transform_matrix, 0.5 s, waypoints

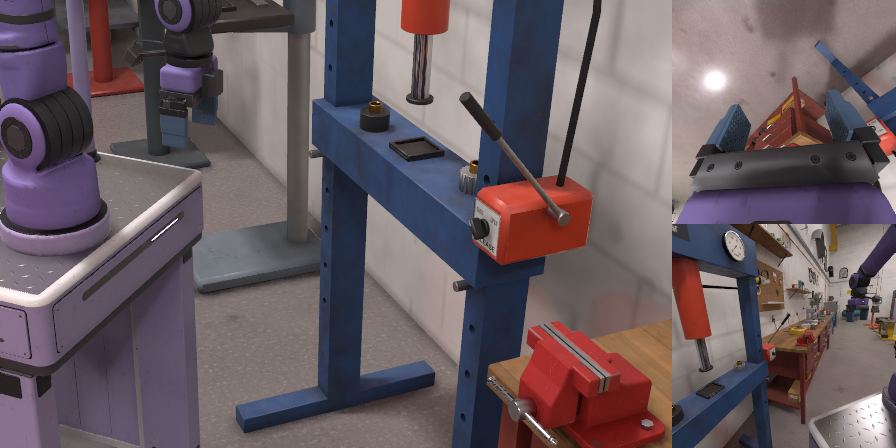R 547 -144 305, -2 -1 -100, -6 100 0, 94. Camera 1257 -1449 877, -30 84 -44, 94 35 3
matrix: -0.998 -0.057 -0.023 0.547 -0.057 0.998 -0.005 -0.144 0.023 -0.004 -1.000 0.305; gripper: 0.094

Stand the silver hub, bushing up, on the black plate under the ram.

matrix: -0.741 -0.669 -0.055 0.591 -0.625 0.718 -0.307 -0.054 0.244 -0.193 -0.950 0.270
